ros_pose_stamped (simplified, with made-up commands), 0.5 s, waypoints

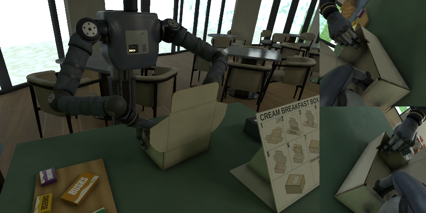R 490 -136 828, 25 6 -97, -1 100 6, 15, tips 15 30 124, 24 60 125, 7 61 125, -10 41 61, -21 40 56. L 483 95 827, 24 -5 -97, -5 100 -6, 18, tips 15 -29 124, 26 -63 126, 8 -61 126, -10 -43 58, -22 -41 53. Base. Camera 1042 -454 1311, -75 49 -44, 53 85 3
right_pose: {position: {x: 0.4902, y: -0.1364, z: 0.8275}, orientation: {x: -0.001, y: 0.992, z: 0.029, w: 0.124}}
right_gripper: {position: 0.0153}
right_thumb: {thumb_x: 0.0150, thumb_y: 0.0299, thumb_z: 0.1241}
right_index: {index_x: 0.0239, index_y: 0.0598, index_z: 0.1255}
right_middle: {middle_x: 0.0065, middle_y: 0.0606, middle_z: 0.1254}
right_ring: {ring_x: -0.0097, ring_y: 0.0410, ring_z: 0.0609}
right_little: {little_x: -0.0212, little_y: 0.0398, little_z: 0.0565}
left_pose: {position: {x: 0.4825, y: 0.0947, z: 0.8268}, orientation: {x: -0.029, y: 0.992, z: -0.027, w: 0.122}}
left_gripper: {position: 0.0181}
left_thumb: {thumb_x: 0.0150, thumb_y: -0.0291, thumb_z: 0.1235}
left_index: {index_x: 0.0264, index_y: -0.0634, index_z: 0.1255}
left_middle: {middle_x: 0.0081, middle_y: -0.0610, middle_z: 0.1260}
left_ring: {ring_x: -0.0100, ring_y: -0.0428, ring_z: 0.0578}
left_little: {little_x: -0.0220, little_y: -0.0410, little_z: 0.0526}
base: {forward: 0.0000, left: 0.0000, turn_left: 0.000}

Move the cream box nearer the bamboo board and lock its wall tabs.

right_pose: {position: {x: 0.4907, y: -0.1364, z: 0.8258}, orientation: {x: -0.001, y: 0.992, z: 0.029, w: 0.122}}
right_gripper: {position: 0.0892}
right_thumb: {thumb_x: 0.0150, thumb_y: -0.0049, thumb_z: 0.1243}
right_index: {index_x: 0.0239, index_y: 0.0994, index_z: 0.1257}
right_middle: {middle_x: 0.0065, middle_y: 0.0995, middle_z: 0.1256}
right_ring: {ring_x: -0.0101, ring_y: 0.0407, ring_z: 0.0680}
right_little: {little_x: -0.0213, little_y: 0.0397, little_z: 0.0586}
left_pose: {position: {x: 0.4826, y: 0.0951, z: 0.8255}, orientation: {x: -0.029, y: 0.992, z: -0.027, w: 0.122}}
left_gripper: {position: 0.0258}
left_thumb: {thumb_x: 0.0151, thumb_y: -0.0269, thumb_z: 0.1245}
left_index: {index_x: 0.0236, index_y: -0.0673, index_z: 0.1255}
left_middle: {middle_x: 0.0070, middle_y: -0.0676, middle_z: 0.1255}
left_ring: {ring_x: -0.0099, ring_y: -0.0403, ring_z: 0.0684}
left_little: {little_x: -0.0210, little_y: -0.0389, little_z: 0.0578}
